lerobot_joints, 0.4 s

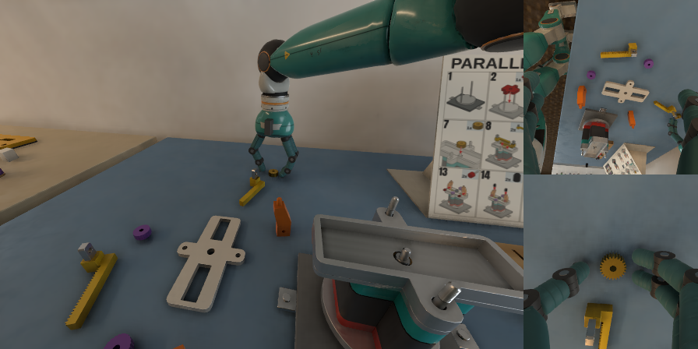R joints 85 23 -69 40 -101 81 -26, 612 -112 20, 0 0 -100, -50 -86 0, 40, tips 0 -29 146, 12 28 146, -12 28 146. L joints 75 97 -54 128 -65 74 45, 344 254 225, 0 -30 -95, 100 -7 3, 126, tips 0 75 145, 12 -74 147, -12 -74 147. Torso joints 474. Base. Head -9 30. Camera 197 -15 250, 85 -14 -51, -16 -99 0
{"right_j1.pos": 84.6, "right_j2.pos": 22.9, "right_j3.pos": -69.0, "right_j4.pos": 40.1, "right_j5.pos": -100.7, "right_j6.pos": 80.8, "right_j7.pos": -26.2, "right_grip.pos": 32, "right_thumb_x.pos": 0.0, "right_thumb_y.pos": -29.3, "right_thumb_z.pos": 145.8, "right_index_x.pos": 11.5, "right_index_y.pos": 28.0, "right_index_z.pos": 146.4, "right_middle_x.pos": -11.5, "right_middle_y.pos": 28.1, "right_middle_z.pos": 146.4, "left_j1.pos": 74.8, "left_j2.pos": 96.6, "left_j3.pos": -54.5, "left_j4.pos": 127.8, "left_j5.pos": -65.1, "left_j6.pos": 74.2, "left_j7.pos": 45.2, "left_grip.pos": 100, "left_thumb_x.pos": 0.0, "left_thumb_y.pos": 75.1, "left_thumb_z.pos": 145.4, "left_index_x.pos": 11.5, "left_index_y.pos": -74.1, "left_index_z.pos": 146.5, "left_middle_x.pos": -11.5, "left_middle_y.pos": -74.1, "left_middle_z.pos": 146.5, "t1.pos": 474.1, "forward.pos": 0.0, "left.pos": 0.0, "turn_left.pos": 0.0, "pan.pos": -9.3, "tilt.pos": 30.5}

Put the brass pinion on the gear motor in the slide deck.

{"right_j1.pos": 84.3, "right_j2.pos": 22.5, "right_j3.pos": -69.1, "right_j4.pos": 39.5, "right_j5.pos": -100.8, "right_j6.pos": 80.3, "right_j7.pos": -26.5, "right_grip.pos": 27, "right_thumb_x.pos": 0.0, "right_thumb_y.pos": -24.1, "right_thumb_z.pos": 145.7, "right_index_x.pos": 11.5, "right_index_y.pos": 24.0, "right_index_z.pos": 146.4, "right_middle_x.pos": -11.5, "right_middle_y.pos": 24.1, "right_middle_z.pos": 146.4, "left_j1.pos": 74.8, "left_j2.pos": 96.6, "left_j3.pos": -54.5, "left_j4.pos": 127.8, "left_j5.pos": -65.1, "left_j6.pos": 74.3, "left_j7.pos": 45.2, "left_grip.pos": 100, "left_thumb_x.pos": 0.0, "left_thumb_y.pos": 75.1, "left_thumb_z.pos": 145.4, "left_index_x.pos": 11.5, "left_index_y.pos": -74.1, "left_index_z.pos": 146.5, "left_middle_x.pos": -11.5, "left_middle_y.pos": -74.1, "left_middle_z.pos": 146.5, "t1.pos": 474.0, "forward.pos": -0.2, "left.pos": 0.0, "turn_left.pos": 0.0, "pan.pos": -9.2, "tilt.pos": 30.5}
